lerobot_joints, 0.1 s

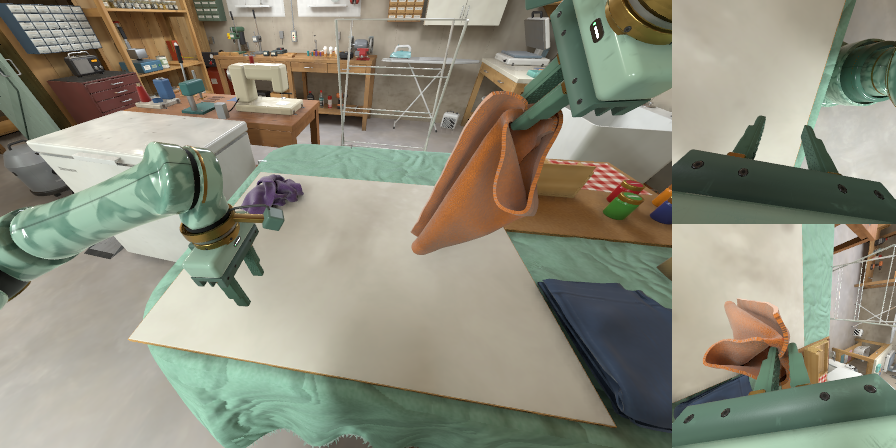R joints 120 43 -66 111 126 -125 10, 525 -181 1208, 62 7 -78, 77 15 63, 13. L joints 78 53 -58 131 135 -127 30, 389 193 951, 0 -13 -99, -100 0 0, 51. Torso joints 257. Base. Head 8 42. Camera 184 12 1298, 74 10 -67, 14 -99 0
{"right_j1.pos": 120.0, "right_j2.pos": 42.8, "right_j3.pos": -66.3, "right_j4.pos": 111.0, "right_j5.pos": 125.7, "right_j6.pos": -125.5, "right_j7.pos": 10.0, "right_grip.pos": 12, "left_j1.pos": 77.6, "left_j2.pos": 52.8, "left_j3.pos": -58.1, "left_j4.pos": 131.2, "left_j5.pos": 134.8, "left_j6.pos": -126.7, "left_j7.pos": 29.6, "left_grip.pos": 46, "t1.pos": 257.3, "forward.pos": 0.0, "left.pos": 0.0, "turn_left.pos": 0.0, "pan.pos": 8.0, "tilt.pos": 41.9}

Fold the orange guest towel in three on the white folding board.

{"right_j1.pos": 117.7, "right_j2.pos": 45.4, "right_j3.pos": -63.6, "right_j4.pos": 110.8, "right_j5.pos": 122.2, "right_j6.pos": -123.9, "right_j7.pos": 6.4, "right_grip.pos": 7, "left_j1.pos": 77.7, "left_j2.pos": 52.8, "left_j3.pos": -58.1, "left_j4.pos": 131.2, "left_j5.pos": 134.9, "left_j6.pos": -126.7, "left_j7.pos": 29.6, "left_grip.pos": 46, "t1.pos": 257.4, "forward.pos": 0.0, "left.pos": 0.0, "turn_left.pos": 0.0, "pan.pos": 8.0, "tilt.pos": 41.9}
